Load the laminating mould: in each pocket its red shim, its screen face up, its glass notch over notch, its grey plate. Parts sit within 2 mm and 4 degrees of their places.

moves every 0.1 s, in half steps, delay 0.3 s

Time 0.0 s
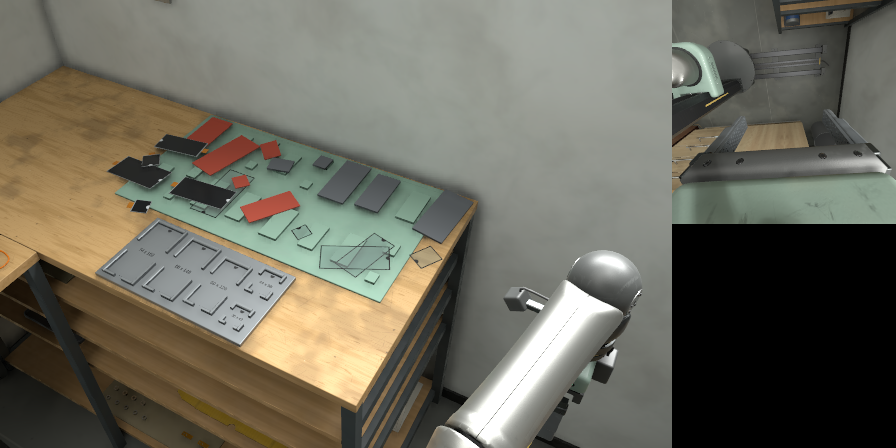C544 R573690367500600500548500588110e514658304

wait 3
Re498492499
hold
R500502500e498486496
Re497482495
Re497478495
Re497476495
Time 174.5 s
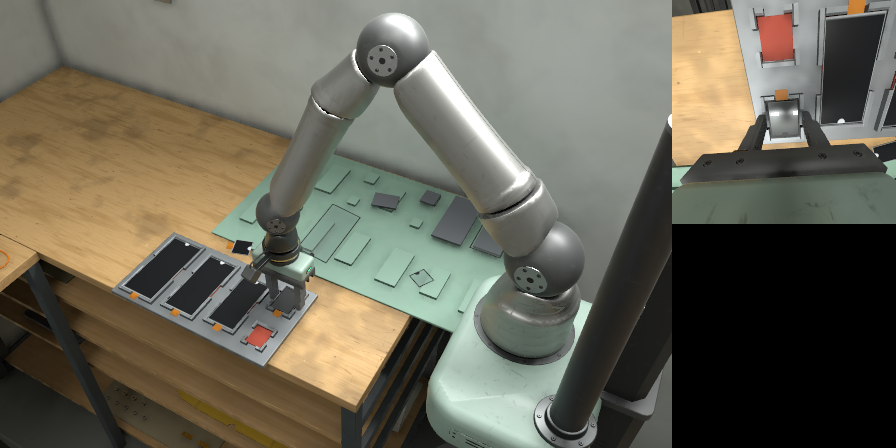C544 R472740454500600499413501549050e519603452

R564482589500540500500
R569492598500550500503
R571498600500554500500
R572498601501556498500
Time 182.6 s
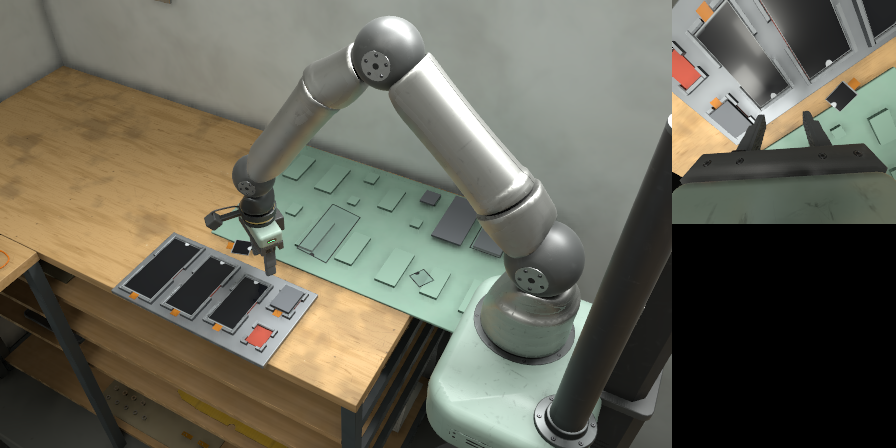C544 R458732475498600504459495591053e515606451

R472512544504536501500
R484512526503518500500
R493510512
R496506505
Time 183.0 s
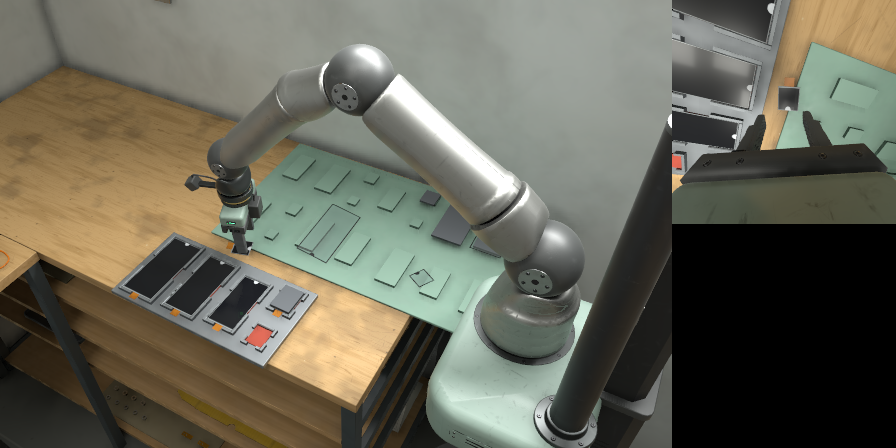C544 R448733491502599510517490598053e506616450

hold
hold
hold
hold
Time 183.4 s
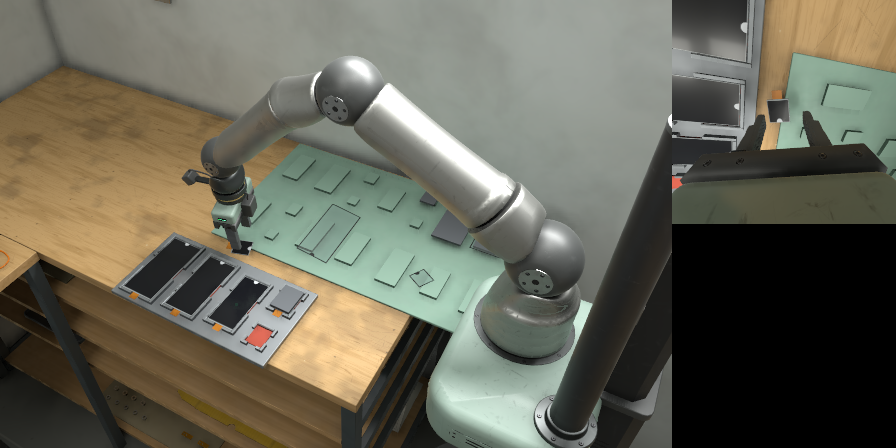C544 R445735495503599511525489596053e503620451

R500516500
R500530500
R500532500
R501522498
R501516498
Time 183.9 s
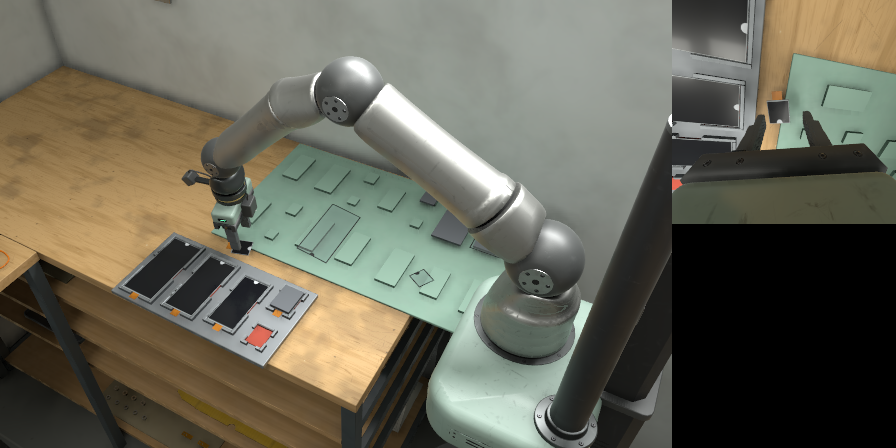C544 R445736495503599511524489596053e503621452

R500510500
R500506500
R500502500
R502500507
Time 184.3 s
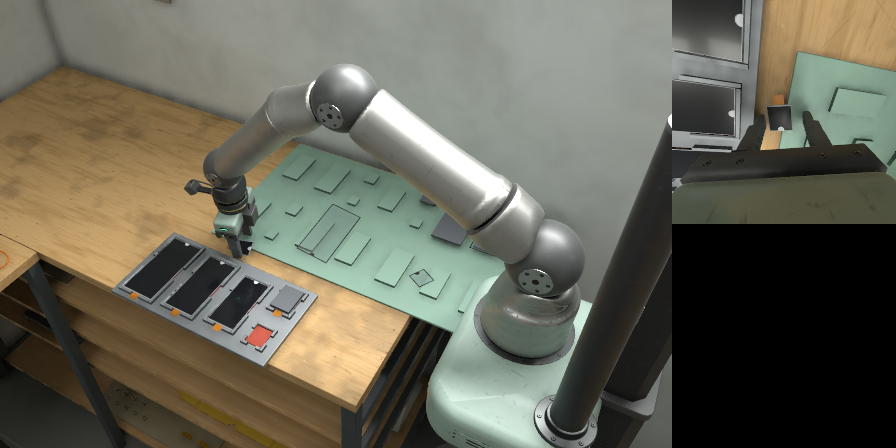C544 R445742495503599511524489596053e501624452

R504500514
R504500517
R503500515
R503500513
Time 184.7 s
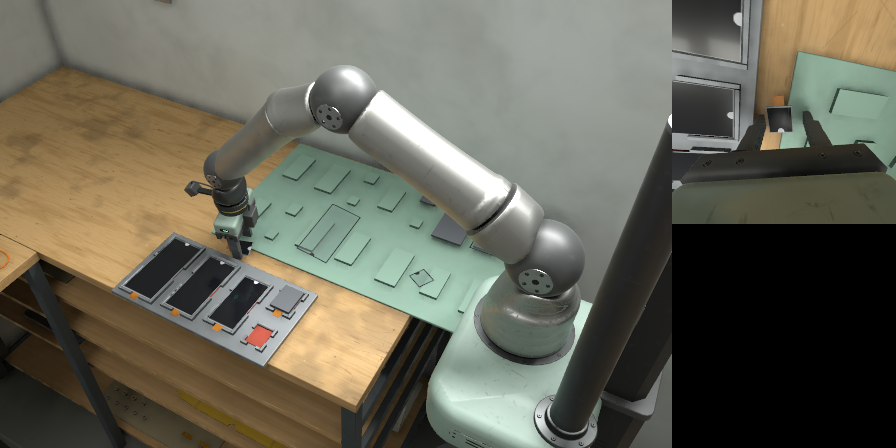C544 R446743496503599511524489596053e501624453

R504500511
R502500507
R500498503
R498488499
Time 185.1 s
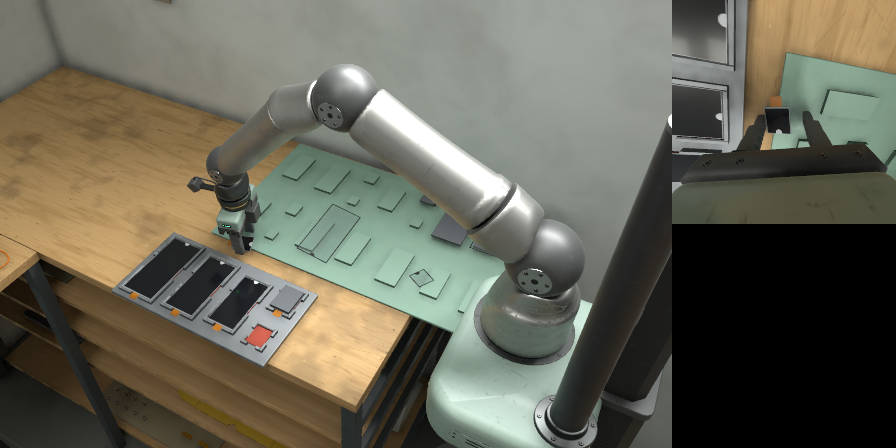C544 R446743499503599511524489596053e502625455

R498474493499500502495
R498464490492500504500
R498462493485500503500
R500472497485500503500
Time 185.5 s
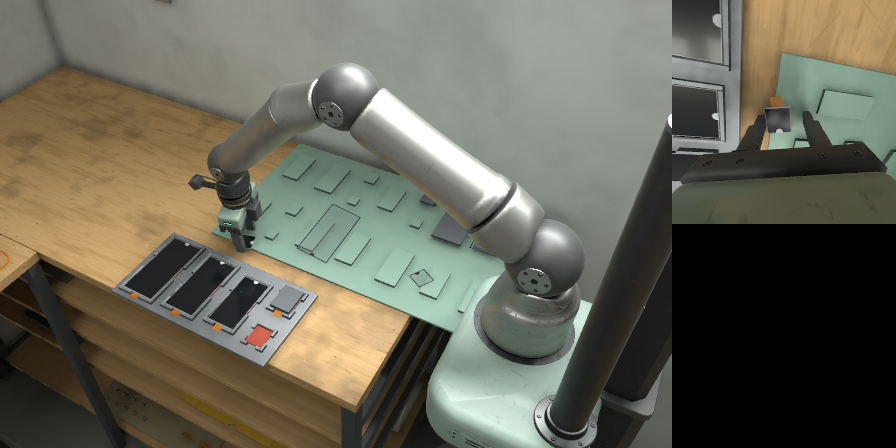C544 R446741499503599511524489596052e503623455

R498484496490500502500
R498492499494500501500
R500498500497500500497
R502502501499500502497
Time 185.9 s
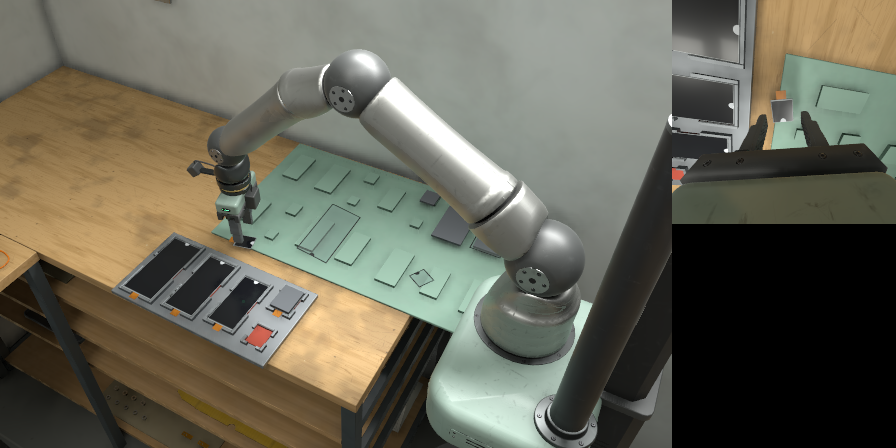C544 R446734498500600502525498597048e507620459

R500500500
hold
hold
R500518500500502500500
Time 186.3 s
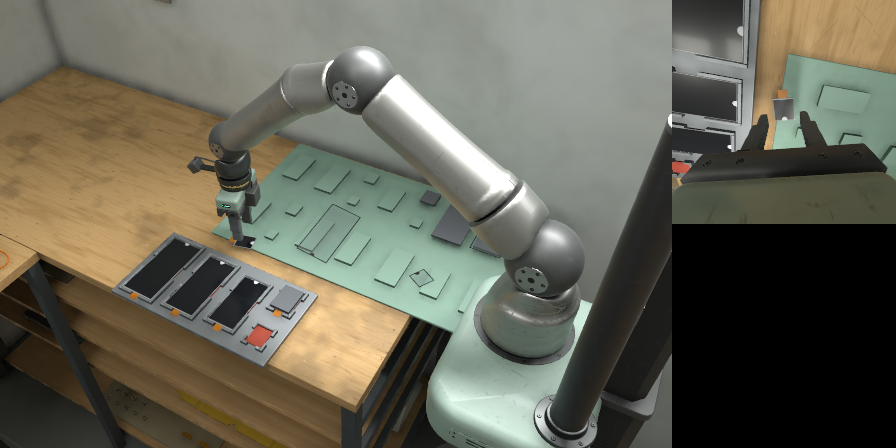C544 R446733498500600500525500597045e508620459

R500536500500504500500
R500538500501504498500
R502528501
R502520501
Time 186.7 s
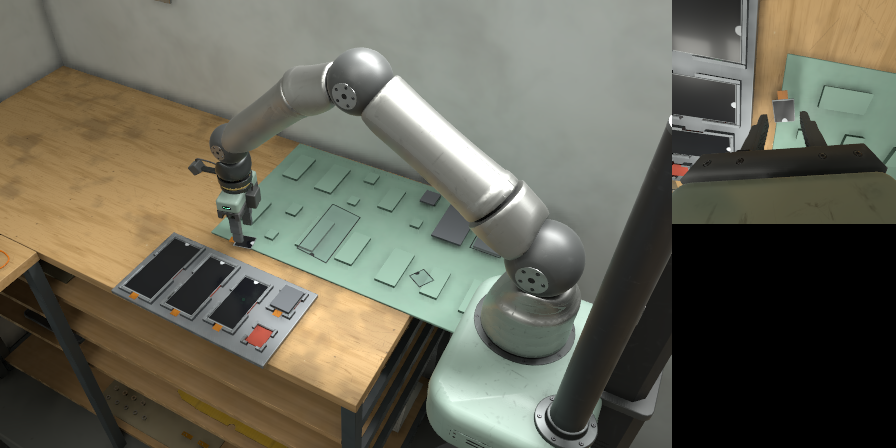C544 R446736498499600500526501597045e507621460

R502514501
hold
hold
R498500499499500502488
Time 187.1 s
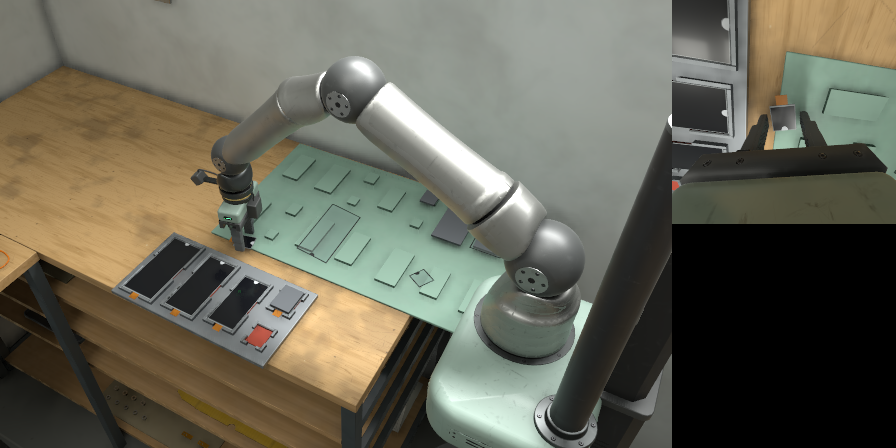C544 R446742498500600500527500596045e505625461

hold
R500502500500500500500
R500502500500500500495
hold
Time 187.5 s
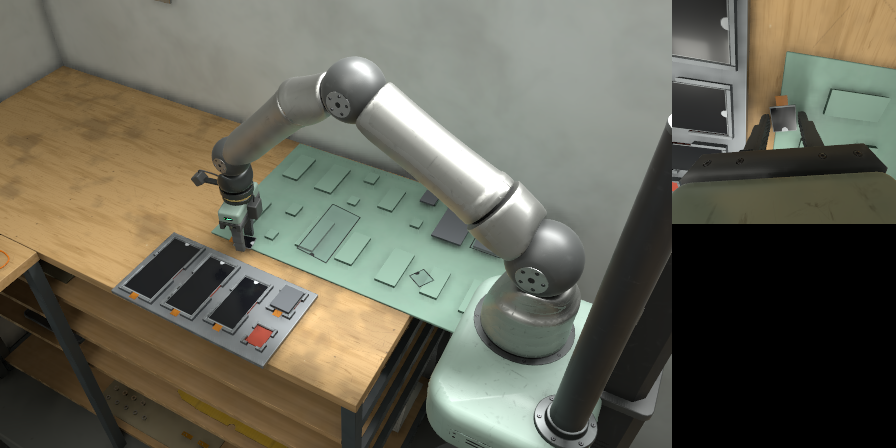C544 R446742498499600500527500596035e505625461

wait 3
R501486498
R502470491
R507456469500490500500
R513454441500478500500
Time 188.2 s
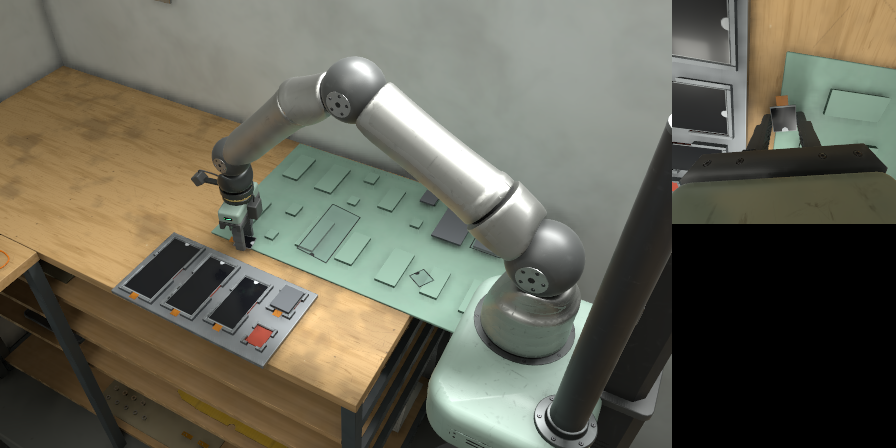C544 R446742498500600500527500596035e505625461

R519468412500456500500
R522490391501434498500
R525500388500426497500
R525500388498424499500
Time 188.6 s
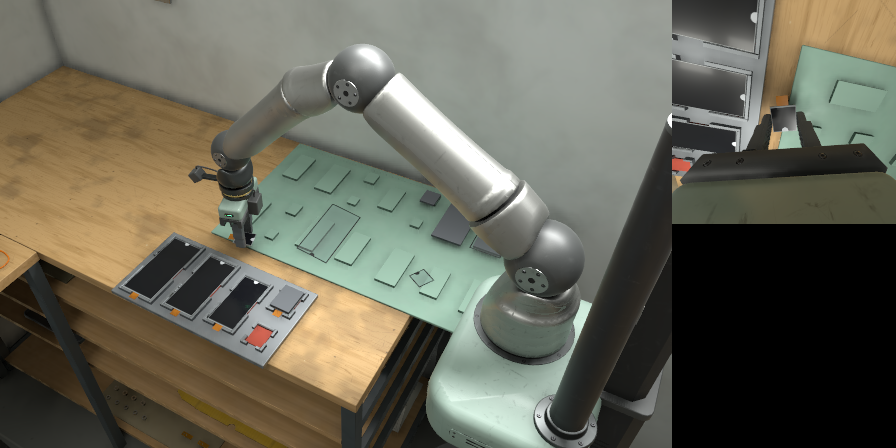C544 R448734491499600500519500598035e508617456

R525500388499424502500
R526500387500426500500
R525500388498428499500
R523502394498432499500
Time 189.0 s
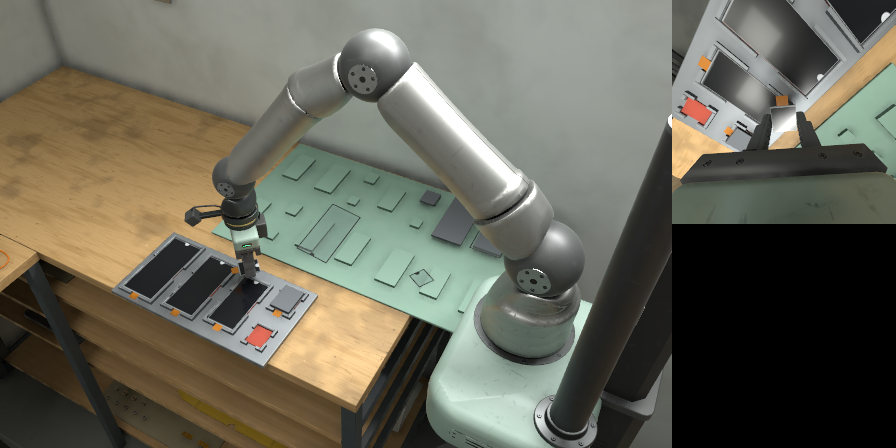C544 R453732466500600500465500594035e512608449

R518506416500450500500
R513512443500470500500
R507514469498486499500
R503510487
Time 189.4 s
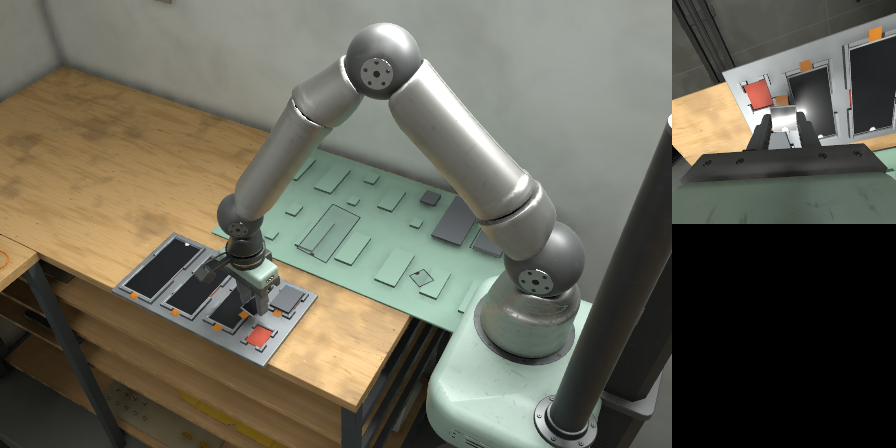C544 R458733442500600500421500561035e514603442

R501506493
hold
hold
hold
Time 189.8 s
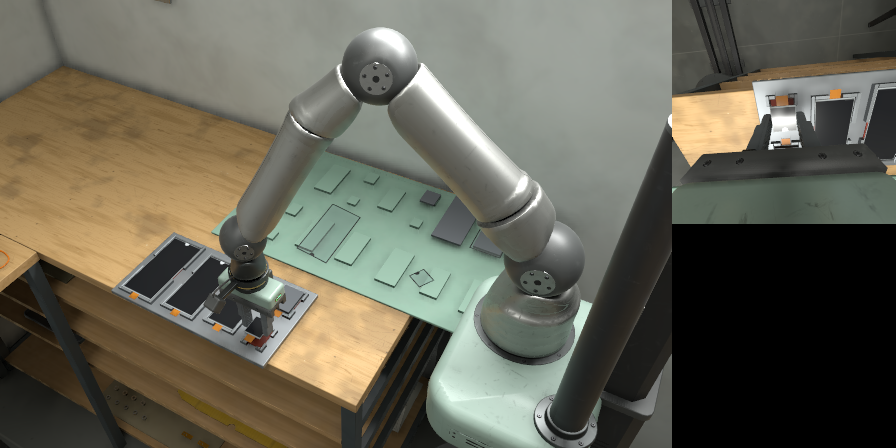C544 R460735433500600499413501549035e513603439

hold
R500514500
R500526500
R500524500
R500516500502502501500
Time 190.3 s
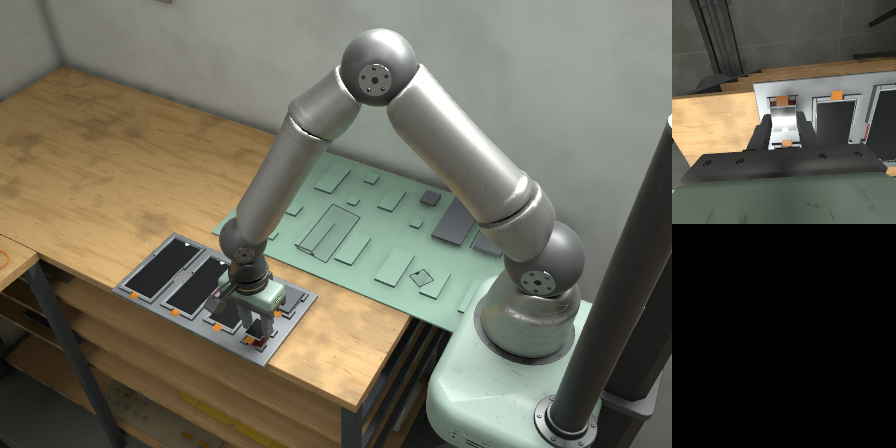C544 R460736433500600499413501549035e513603439

hold
R500502500
hold
hold
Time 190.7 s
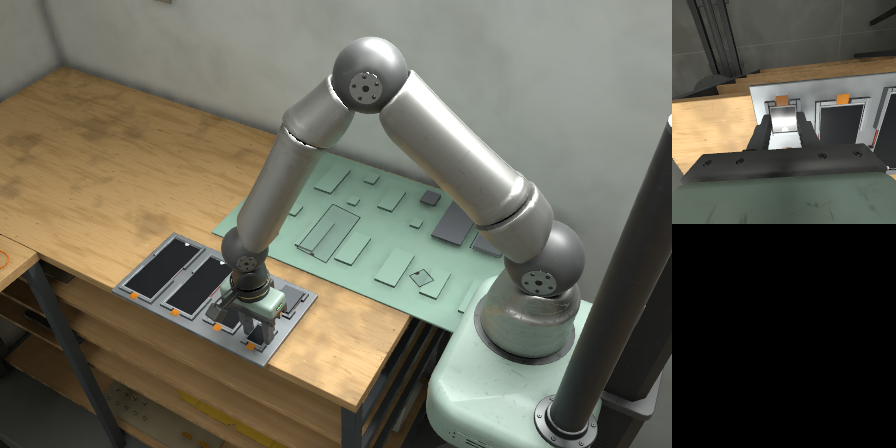C544 R460740433500600500413500550035e510606438

R500500500500500500510
R500500500500500500507
hold
hold
hold
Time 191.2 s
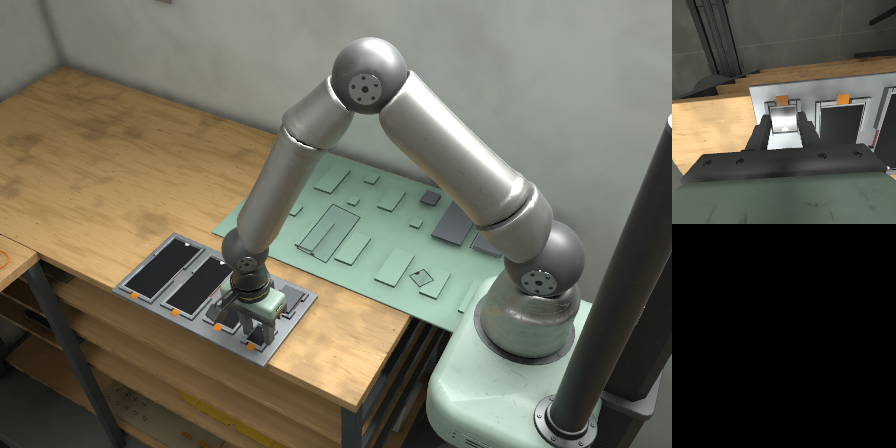C544 R460740433500600500413500550045e510606438

hold
R502484504
R505468512500500500505
R520462542
R534468575500500500511
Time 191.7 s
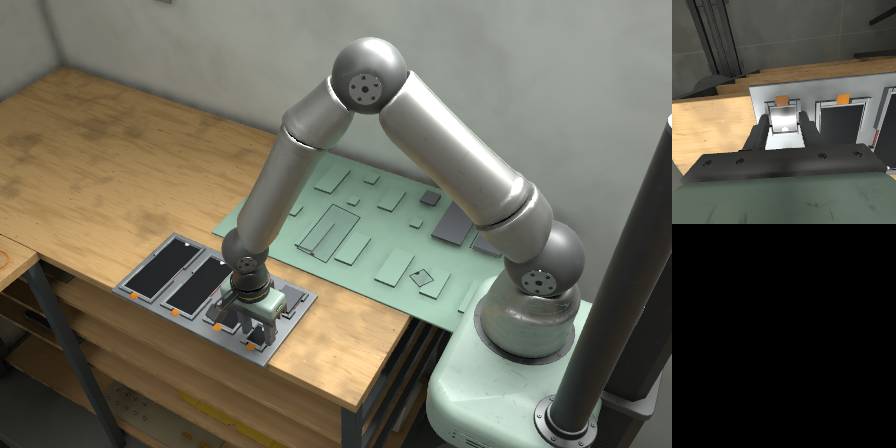C544 R460740433500600500413500550042e510606438

R545482597
R550496606500498500510
R550502612
R552500613500498500509
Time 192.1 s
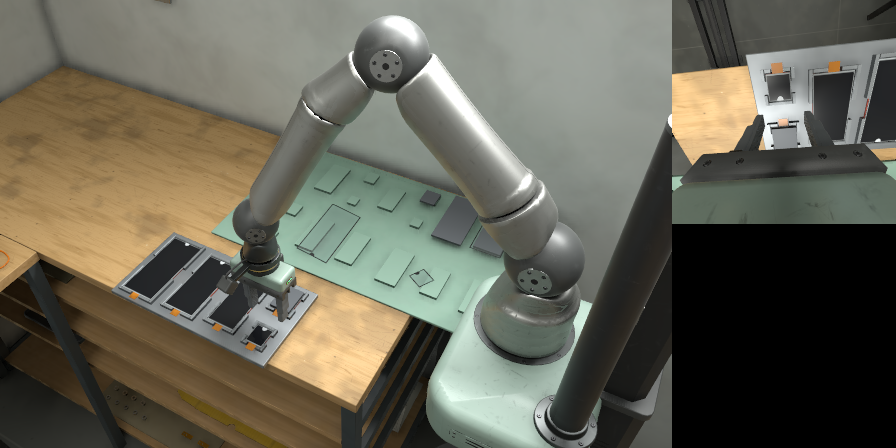C544 R466733445500600500413500550057e517601443

R552500610
R552502610501500498506
R552502610
R552502610500500500500
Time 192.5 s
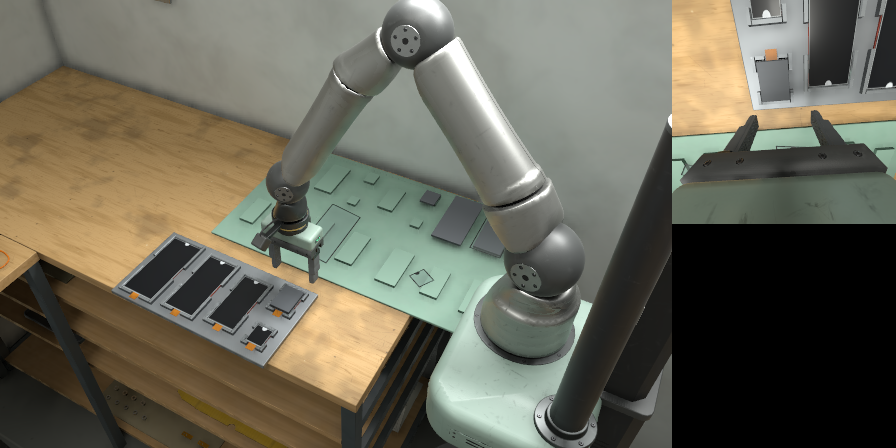C544 R477733469500600500412500548076e527600456

R550502612
R549502608500498500500e537514543
R542500587e529514534
R530500564
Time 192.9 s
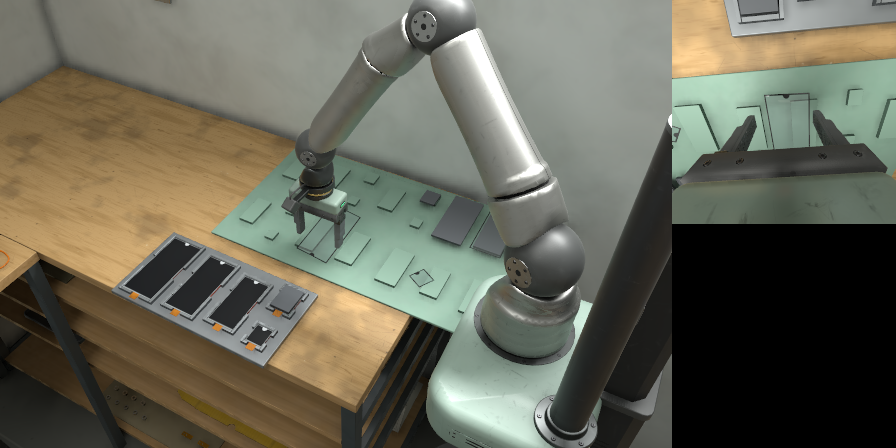C544 R489733494500600500412500548082e536602469

R518500541
R509500520
R502500507
hold
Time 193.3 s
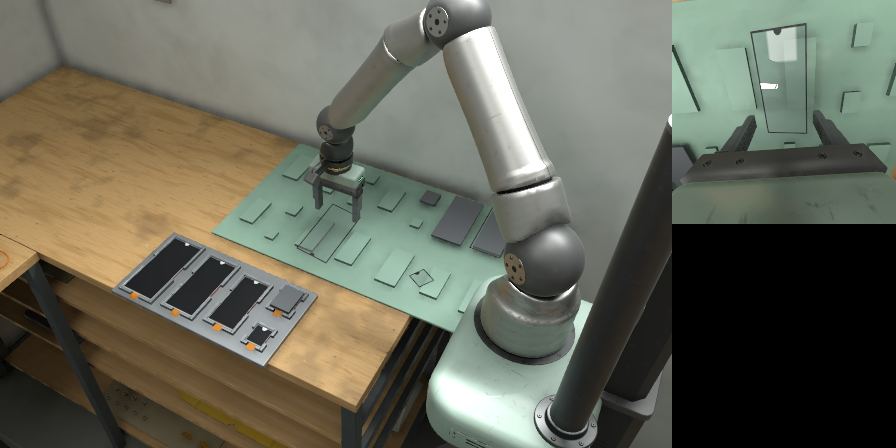C544 R498733512500600499412500548082e544605477

hold
R500500500
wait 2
R500520500
R500538500
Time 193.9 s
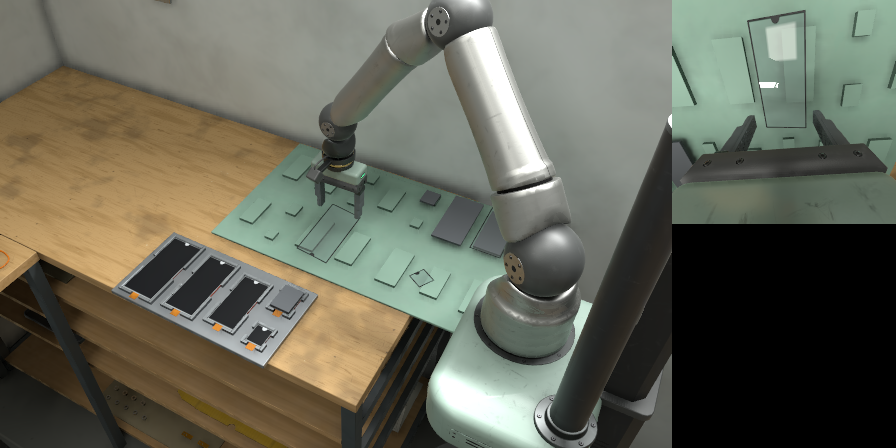C544 R498733513500600500412500547082e545605478

R500536500
R500526500
R500518500
R500514500
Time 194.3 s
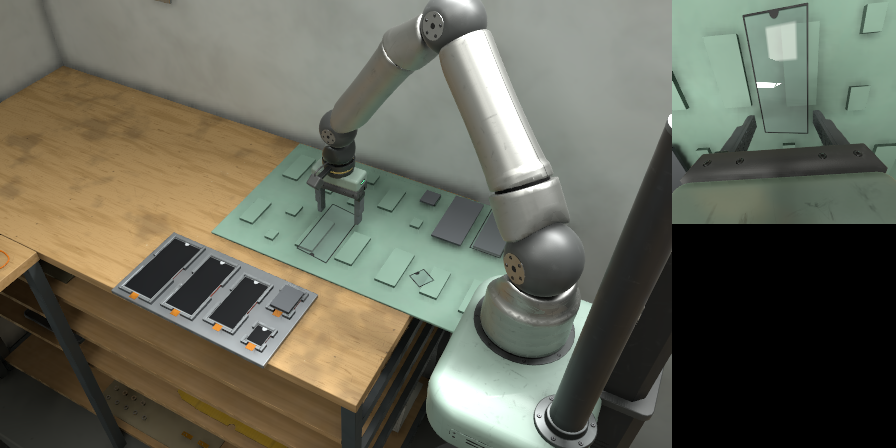C544 R498739514500600500412500548082e543609481

hold
hold
hold
R500502500500500500494
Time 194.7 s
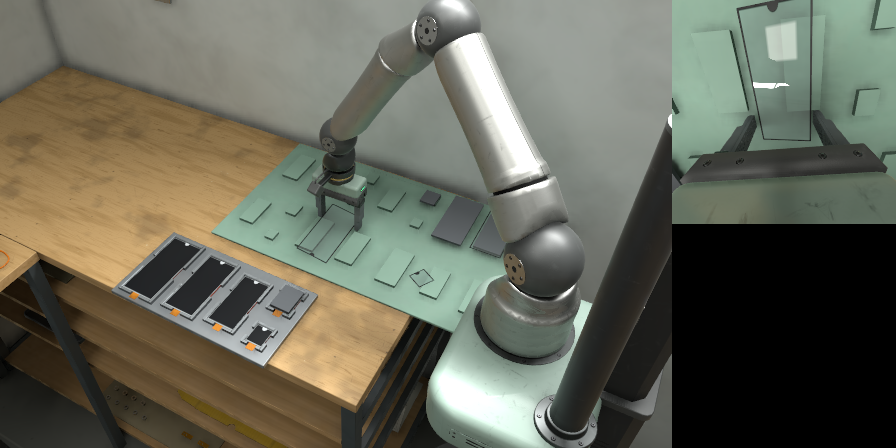C544 R498742513500600500412500547082e541611482

hold
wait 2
R495502503500502500500
R485502509500504500500
R478502511500504500500
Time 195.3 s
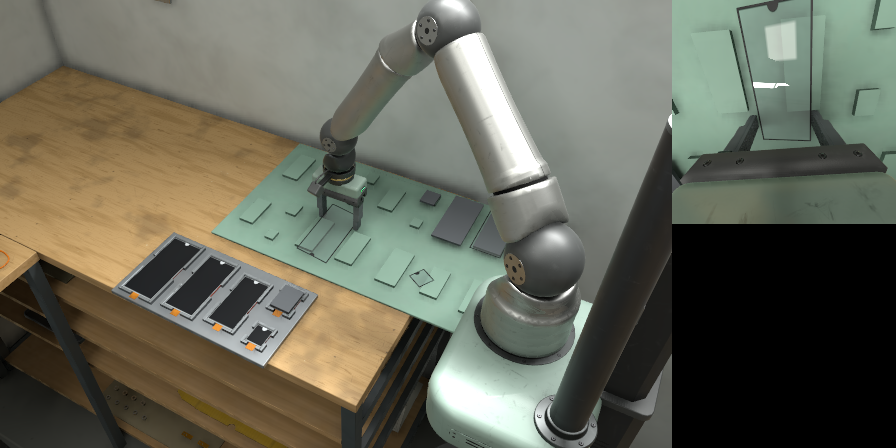C544 R498742513500600500412500547076e541611482

R478502511500504500500
R478502511500504500500
R482502509500504500500
R486502507
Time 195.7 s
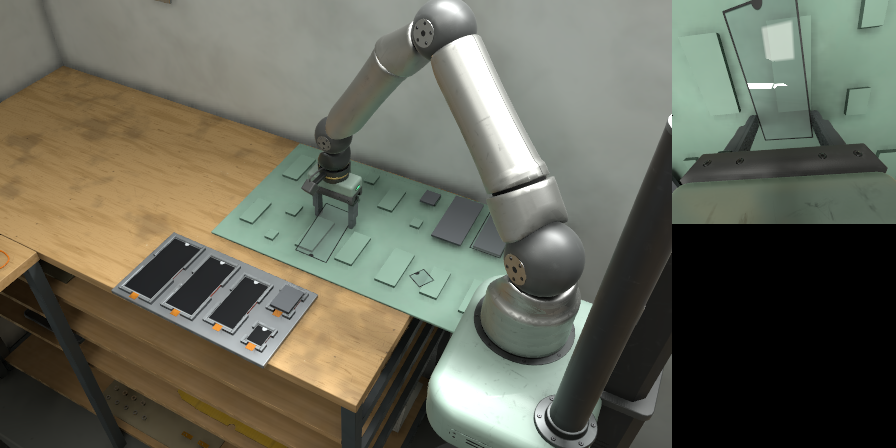C544 R495742515500600500413500550076e540612482

R495502503500502500497
R499502502500502500510
R500502500500500500507
R499502502
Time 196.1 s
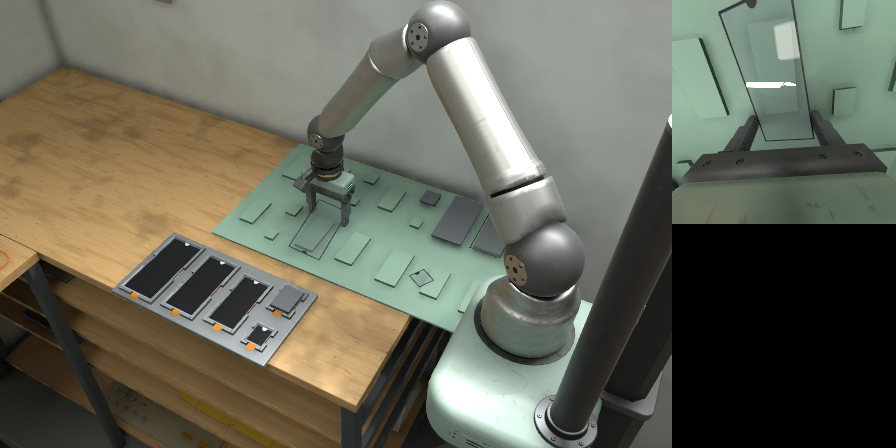C544 R492742517500600500415500552076e538614483

hold
R500492500
R500478500
R496468489500498500500
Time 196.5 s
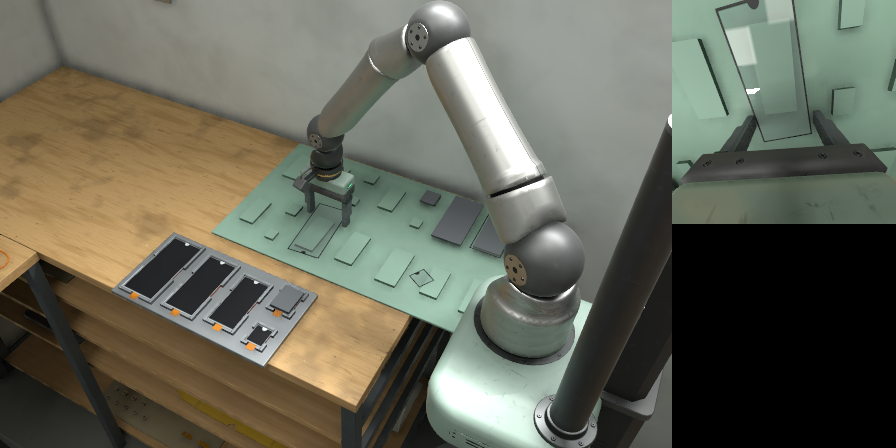C544 R492742517500600500415500552083e538614483

R486466473500496500500
R481472461500494500500
R480476458500494500500
R484482466500496500500
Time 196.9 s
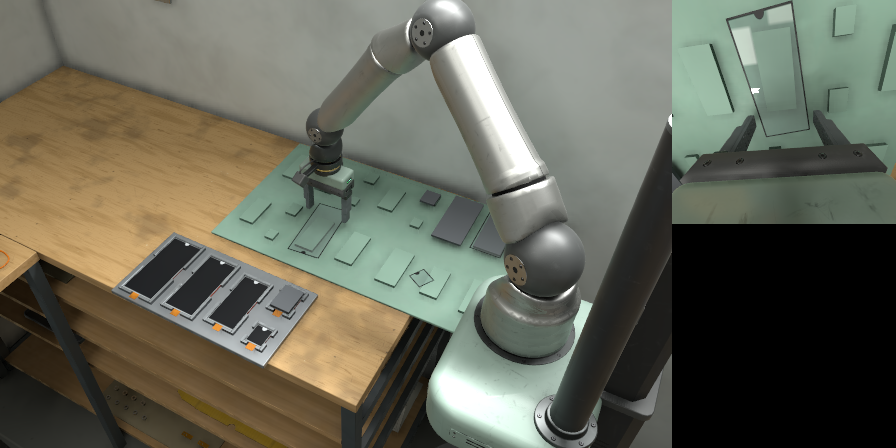C544 R490736514500600500414500551083e539610479

R491490480500498500500
R495496491
hold
hold
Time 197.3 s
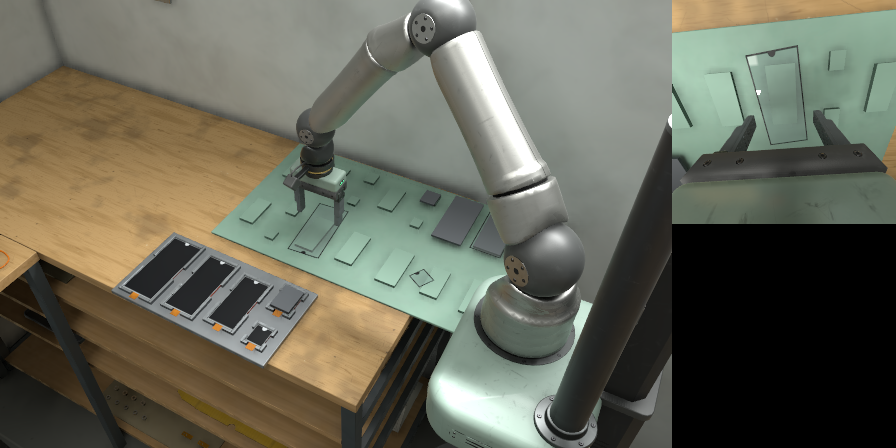C544 R487732507500600500412500548083e538606475

hold
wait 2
R501518496500492500500
R502534491500486500500
R501536493500490500500
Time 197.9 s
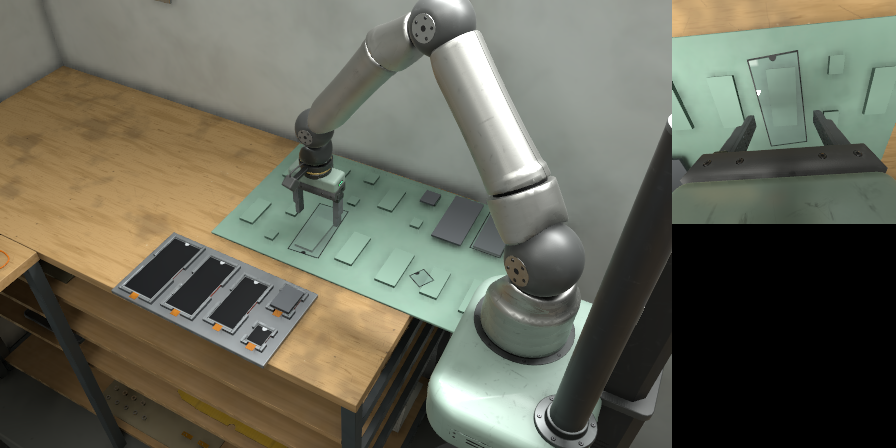C544 R487732506500600500412500548083e538606475

R500530497500496500500
R500520500500498500500
R500512500
R500506500
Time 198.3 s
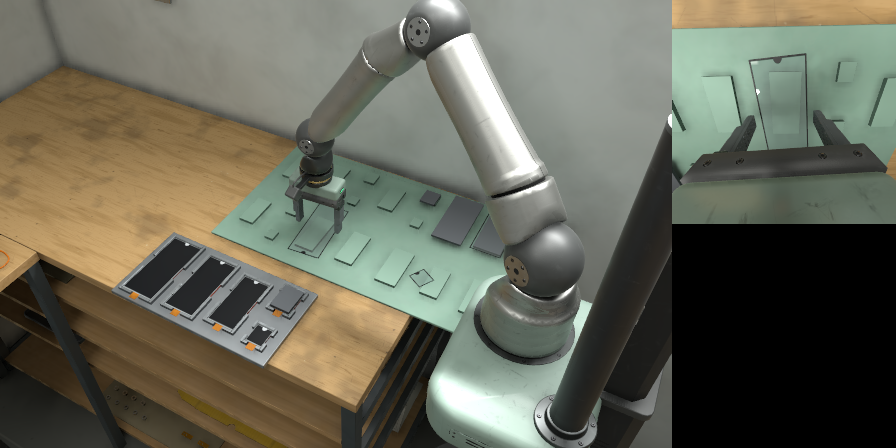C544 R487738505500600500409500542083e536609477

hold
hold
R501500498500500500488
hold
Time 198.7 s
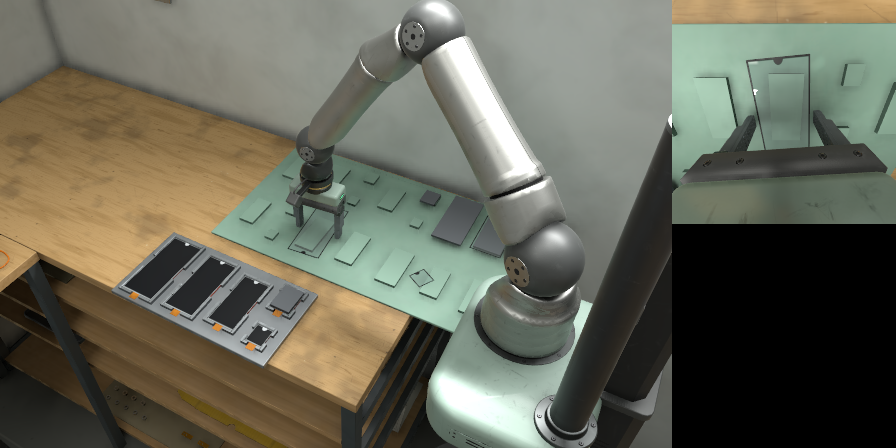C544 R487741505500600500409500541083e535611478

hold
R500500500500500500496
hold
hold
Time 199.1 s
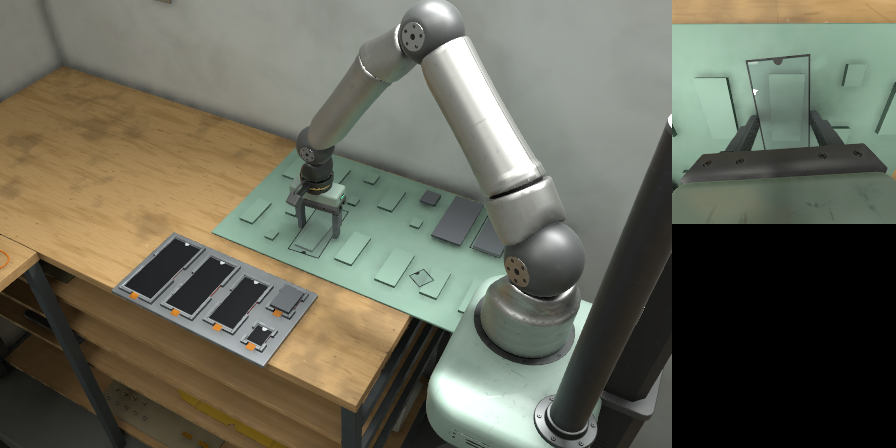C544 R487741505500600500409500541073e535611478

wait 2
R497484500
R488468498500504500500
R466464488500522500500
R440470479500544500500
R427482476500568500500
R428494474500584500500
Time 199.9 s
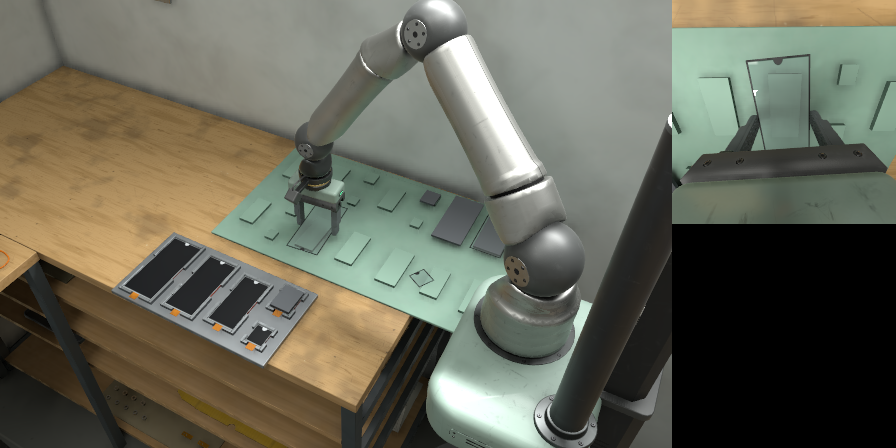C544 R486737505500600500409500542073e536609476

R427500476500590500500
R425502475500592500500
R426502473500592500500
R426500473500592500500
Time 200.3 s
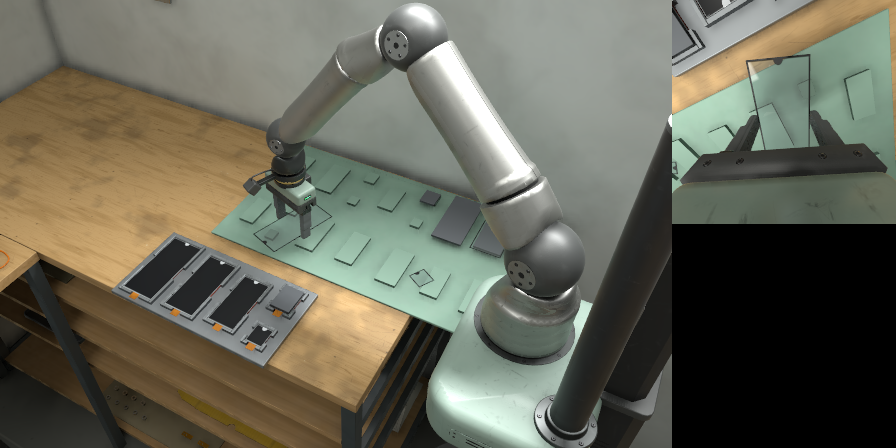C544 R471733500500600500440500580073e525609469

R427500476500594500500
R427500476502594501500
R426500473502594501500
R426500473500592500500
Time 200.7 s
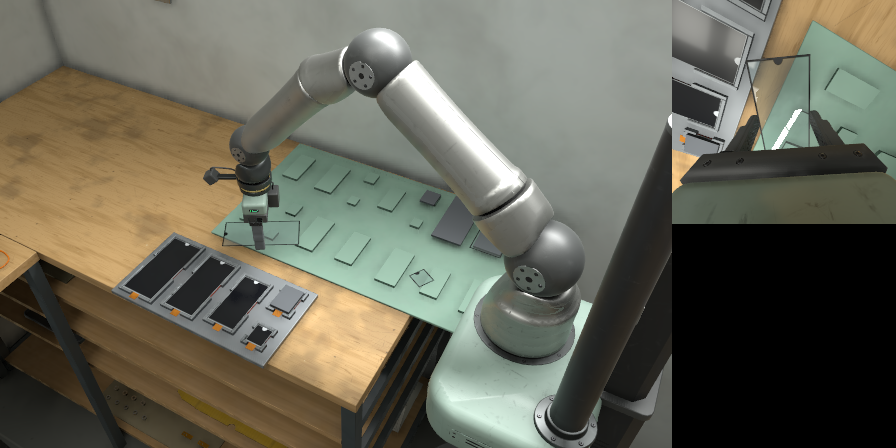C544 R454733494500600500507500600073e512614459

R427500476500592500500
R427500476500594500500
R428500474500594500500
R427502476500594500500
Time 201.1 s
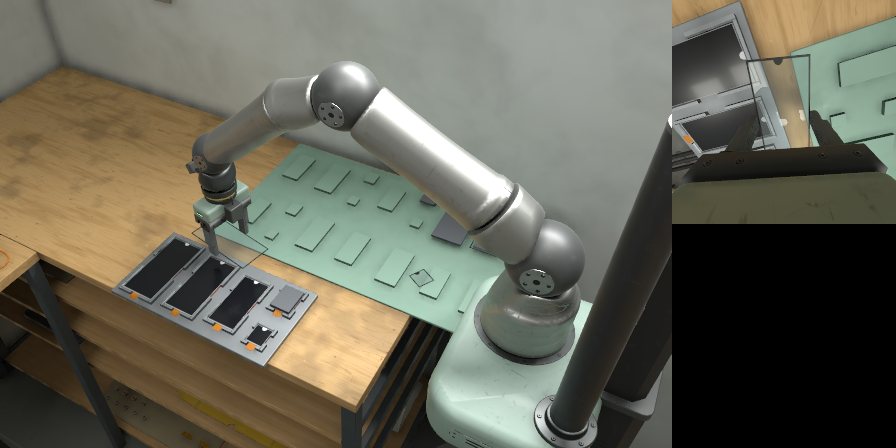C544 R438733488500600500572500570073e500623449

R427500476502592501500
R429502476502588501500
R440506479500570500500
R453512485499544502500
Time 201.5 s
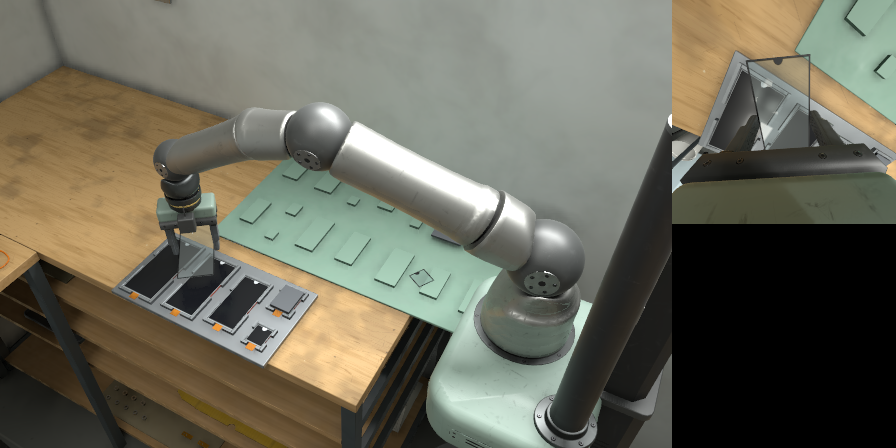C544 R419733482501600500600499496073e489639440

R471512491500522503500
R485508496
R494506498500502500500
hold
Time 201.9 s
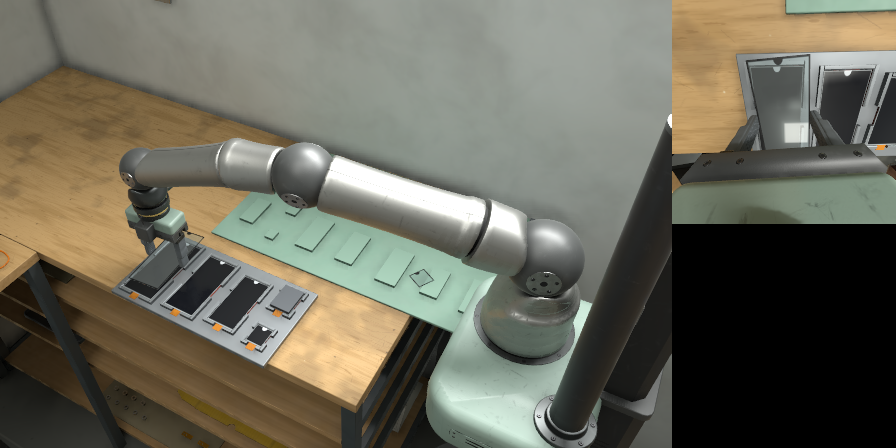C544 R408735478501600500589499454073e486651440

R500500500
hold
hold
R500512500
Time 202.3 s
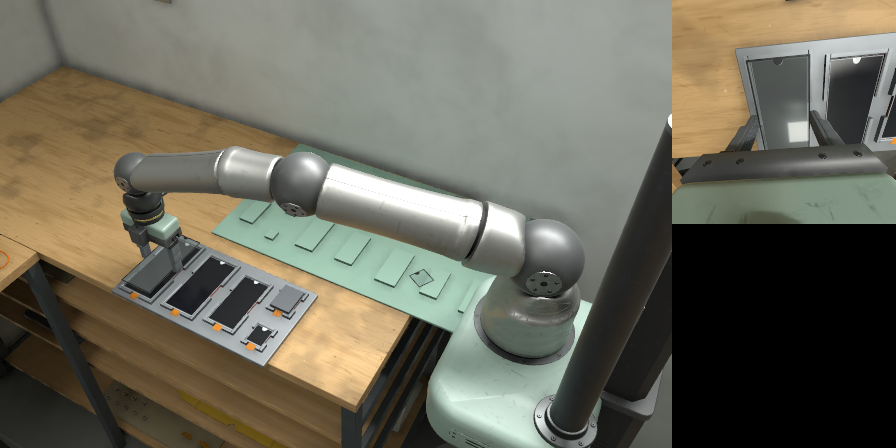C544 R406736477500600500587500451073e485654440

R500524500
R500524500
R498514499
hold
R500506500500500500510
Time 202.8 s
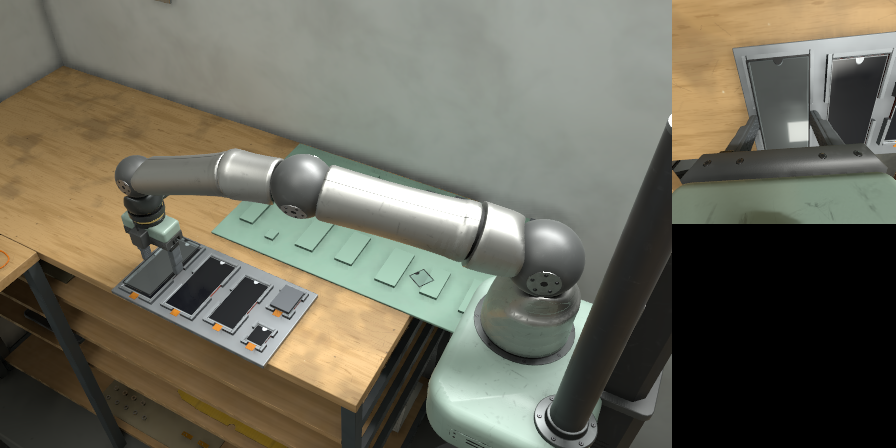C544 R406739477500600500587500451073e485656440

R500506500500500500507
hold
hold
hold
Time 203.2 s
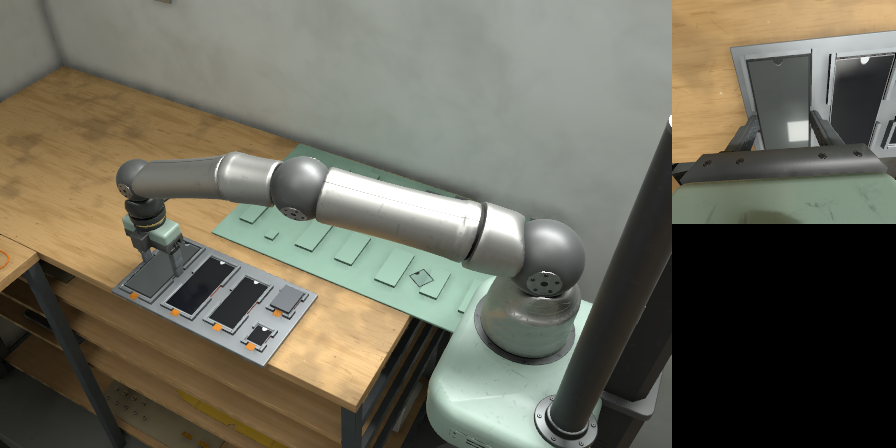C544 R406740477500600500587500451083e485657440

hold
R503484500
R512468502500500500496
R541464510
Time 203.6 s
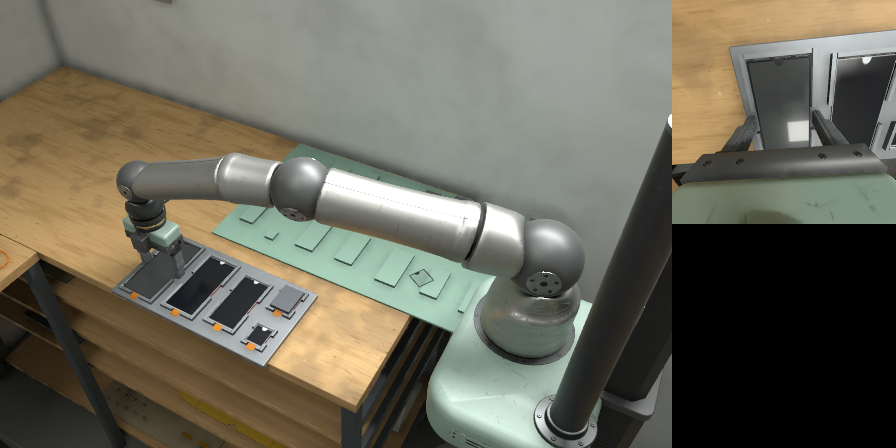C544 R406741477500600500587500451080e485657440

R576470518500500500493
R602480524
R611492526500500497493
R616500529500500497500
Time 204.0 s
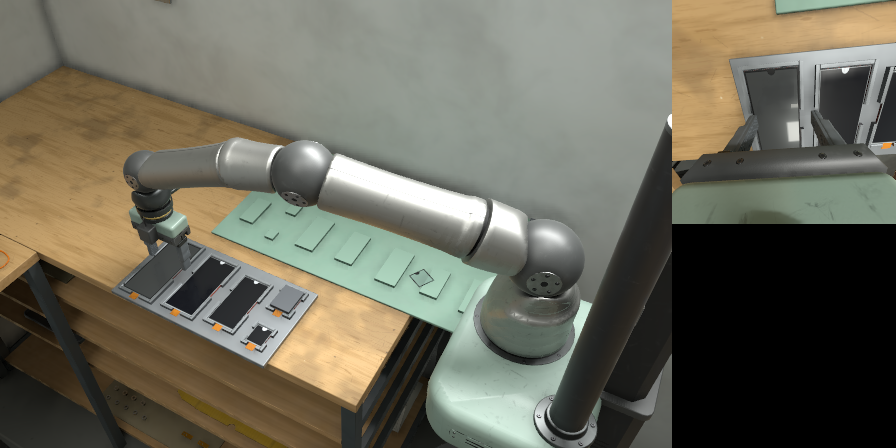C544 R415734480500600500587500451069e488641438

R616500529500500500492
R618498530
R616500529500500497493
R616500529
